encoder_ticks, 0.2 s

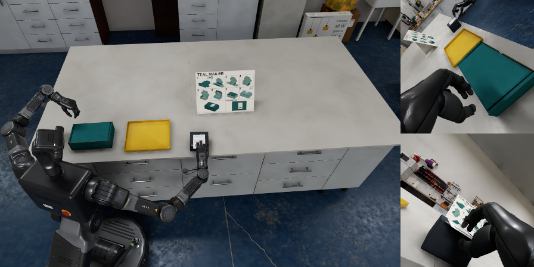R joints 18 45 6 65 138 -40 -95, 588 -492 78, 81 27 -53, 50 17 85, 22, tips 15 28 124, 23 66 125, 6 65 125, -10 40 66, -22 39 60. L joints 79 56 -59 69 109 -89 -63, 522 352 162, 0 1 -100, -22 97 1, 18, tips 15 -30 125, 24 -63 125, 6 -63 125, -10 -40 66, -22 -39 59. Torso joints 275. Base. Camera -432 -817 1466, 62 19 -76, 30 -95 0
2253,2555,2118,2793,3613,1594,964,22,15,28,124,23,66,125,6,65,125,-10,40,66,-22,39,60,2946,2684,1379,2837,3288,1030,1328,18,15,-30,125,24,-63,125,6,-63,125,-10,-40,66,-22,-39,59,275,0,0,2048

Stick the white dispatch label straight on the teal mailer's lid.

2252,2556,2119,2794,3613,1595,965,16,15,32,124,23,62,125,6,62,125,-10,40,66,-21,39,60,2946,2684,1379,2837,3288,1030,1328,17,15,-31,124,24,-63,125,6,-63,125,-10,-40,66,-21,-40,59,275,0,0,2048
